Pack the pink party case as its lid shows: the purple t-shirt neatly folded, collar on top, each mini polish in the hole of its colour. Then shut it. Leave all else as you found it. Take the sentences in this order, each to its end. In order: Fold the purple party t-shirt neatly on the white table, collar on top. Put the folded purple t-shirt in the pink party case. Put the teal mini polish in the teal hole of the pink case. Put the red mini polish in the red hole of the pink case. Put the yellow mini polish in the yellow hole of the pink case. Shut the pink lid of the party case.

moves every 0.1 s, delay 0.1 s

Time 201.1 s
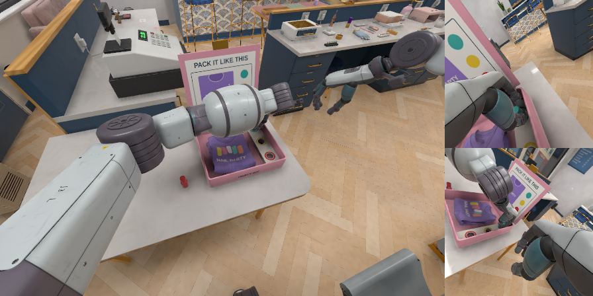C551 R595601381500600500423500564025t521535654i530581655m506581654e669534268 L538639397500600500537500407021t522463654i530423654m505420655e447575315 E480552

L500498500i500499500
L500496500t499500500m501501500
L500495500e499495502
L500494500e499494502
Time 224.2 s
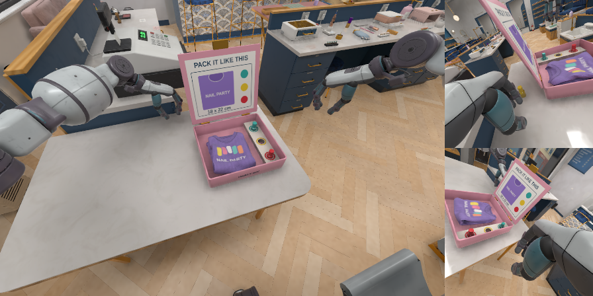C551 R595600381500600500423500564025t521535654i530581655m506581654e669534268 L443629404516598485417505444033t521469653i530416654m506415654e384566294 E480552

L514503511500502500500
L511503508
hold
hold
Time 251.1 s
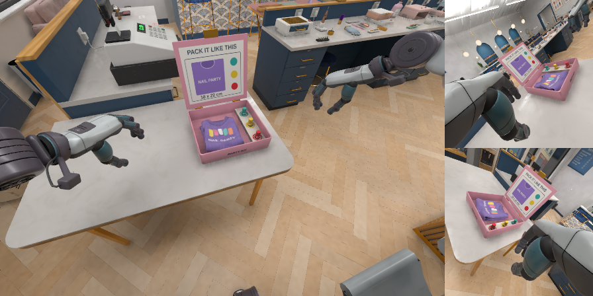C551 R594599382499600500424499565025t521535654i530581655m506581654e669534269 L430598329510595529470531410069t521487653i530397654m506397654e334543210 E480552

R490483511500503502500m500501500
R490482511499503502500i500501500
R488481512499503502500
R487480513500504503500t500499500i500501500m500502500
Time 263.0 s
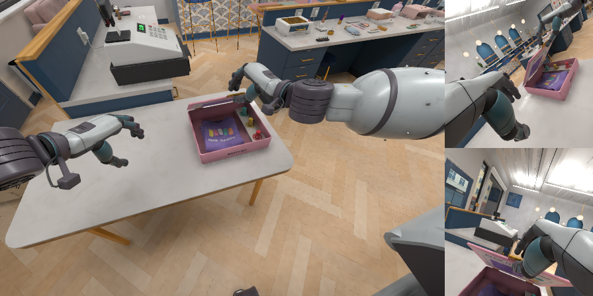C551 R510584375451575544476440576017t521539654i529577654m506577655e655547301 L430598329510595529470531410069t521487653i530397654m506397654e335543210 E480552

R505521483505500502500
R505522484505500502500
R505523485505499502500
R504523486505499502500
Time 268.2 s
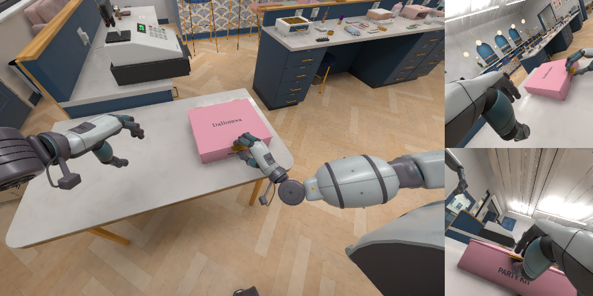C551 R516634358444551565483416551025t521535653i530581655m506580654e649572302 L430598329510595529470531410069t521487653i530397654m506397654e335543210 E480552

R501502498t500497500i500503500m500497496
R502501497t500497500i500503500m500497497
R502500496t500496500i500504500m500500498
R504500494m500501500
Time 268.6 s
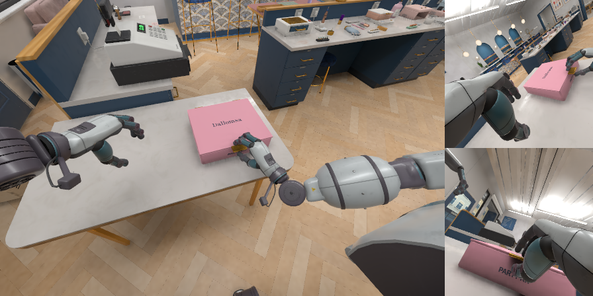C551 R516634357444551565483416552030t521531653i530585655m506580651e649571301 L430598329510595529470531410069t521487653i530397654m506397654e335543210 E480552

R506500492t501496500i500504500m500505501
R508500489m500507502
R508499487t500495500i500504500m500509502
R509499486t500498500i500502500m500506502
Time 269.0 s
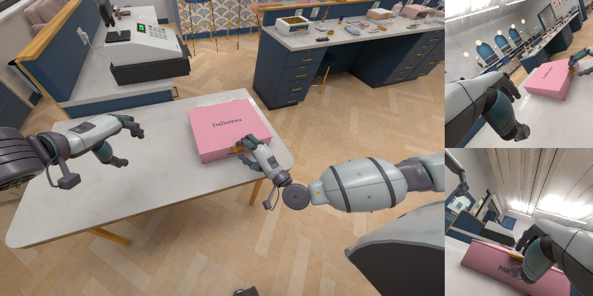C551 R519634353444552564483416552039t521528653i530588655m506586653e651569299 L430598329510595529470531410069t521487653i530397654m506397654e335543210 E480552

R510499487t500495500i500505500m500507501
R511499488t500498500i500502500m500503500
R510498488t500494500i500505500m500505500
R510497489t500498500i500502500m500502500
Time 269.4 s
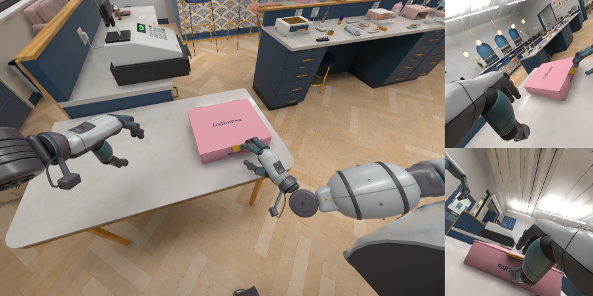C551 R524633347444552564483416552050t521523653i530593655m506593654e654566296 L430598329510595529470531410069t521487653i530397654m506397654e335543210 E480552

R511497490t500495500i499505500m500505500
R512496491t500498500i499502500m500502500
R513495492t500495500i500505500m500505500
R513494492t500498500i500502500m500502500
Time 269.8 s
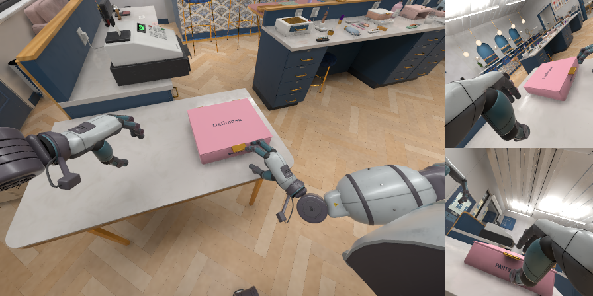C551 R528631344444552565483416552056t521520653i530596655m506597654e657562292 L430598329510595529470531410069t521487653i530397654m506397654e335543210 E480552

R512494492t500495500i500505500m500505500
R512494493t500498500i500502500m500502500
R511494494t500495500i500505500m500505500
R510494495t501498500i500502500m500501500
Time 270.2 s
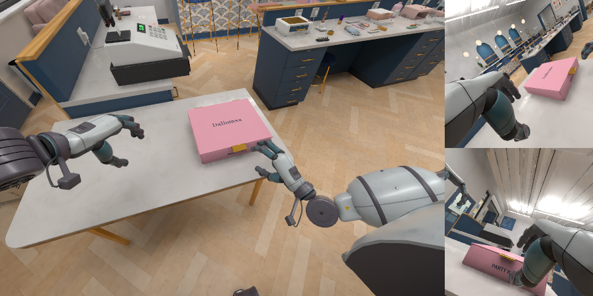C551 R533629341444552565483416552064t521516653i530601655m506601654e660557289 L430598329510595529470531410069t521487653i530397654m506397654e335543210 E480552

R509495495t501495500i500505500m500504500
R507497496t500493500i500506500m500506500
R504499498
hold
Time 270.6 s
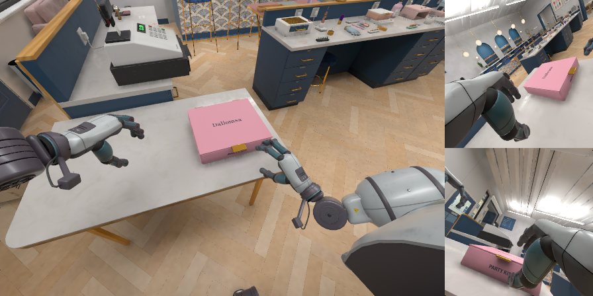C551 R536627340444552565483416552077t521509653i530607655m505607654e661554287 L430598329510595529470531410069t521487653i530397654m506397654e335543210 E480552

hold
hold
hold
hold
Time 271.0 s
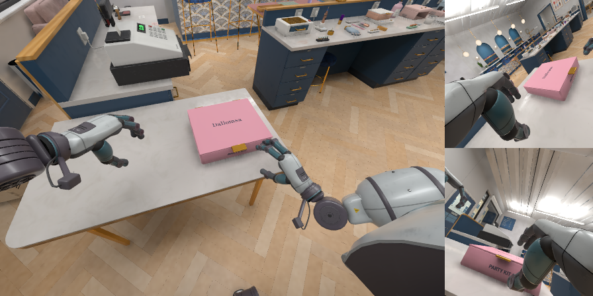C551 R536627340444551565483416552079t521508653i530608655m505608654e661554287 L430598329510595529470531410069t521487653i530397654m506397654e335543210 E480552

hold
hold
hold
hold
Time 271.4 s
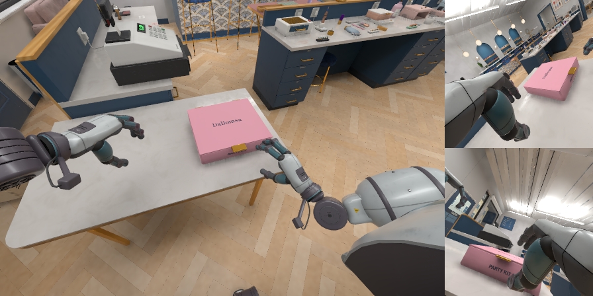C551 R536627340444551565483416552079t521508653i530608655m505608654e661554287 L430598329510595529470531410069t521487653i530397654m506397654e335543210 E480552

done
